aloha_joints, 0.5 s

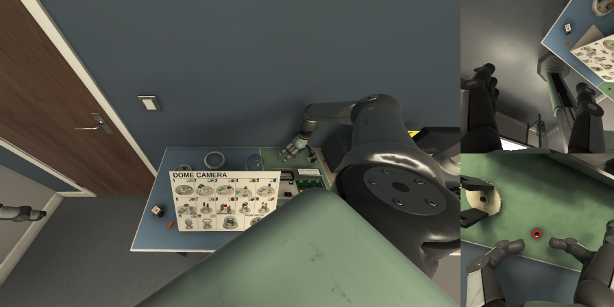R joints 75 69 -119 57 -50 16 3, 411 -681 27, -1 -1 -100, 14 99 -1, 35, tips 0 -28 129, 23 102 129, 0 25 131, -23 103 129. L joints 162 53 -133 128 -84 41 -118, 381 299 467, 0 0 -100, 0 -100 0, 126, tips 0 76 145, 23 -74 147, 0 -74 147, -23 -74 147. Torso joints 859. Base. Camera 119 -41 757, 53 -32 -78, -52 -86 0
[2.827, 0.924, -2.322, 2.236, -1.460, 0.724, -2.068, 1.00, 0.000, 0.076, 0.145, 0.023, -0.074, 0.147, 0.000, -0.074, 0.147, -0.023, -0.074, 0.147, 1.312, 1.212, -2.075, 0.988, -0.881, 0.288, 0.045, 0.28, 0.000, -0.028, 0.129, 0.023, 0.102, 0.129, 0.000, 0.025, 0.131, -0.023, 0.103, 0.129, 0.859, 0.000, 0.000, 0.000]

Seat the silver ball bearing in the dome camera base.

[2.828, 0.925, -2.322, 2.236, -1.460, 0.724, -2.068, 1.00, 0.000, 0.076, 0.145, 0.023, -0.074, 0.147, 0.000, -0.074, 0.147, -0.023, -0.074, 0.147, 1.233, 1.167, -2.068, 0.922, -0.812, 0.326, 0.062, 0.28, 0.000, -0.028, 0.129, 0.023, 0.103, 0.130, 0.000, 0.025, 0.131, -0.023, 0.103, 0.129, 0.859, 0.000, 0.000, 0.000]
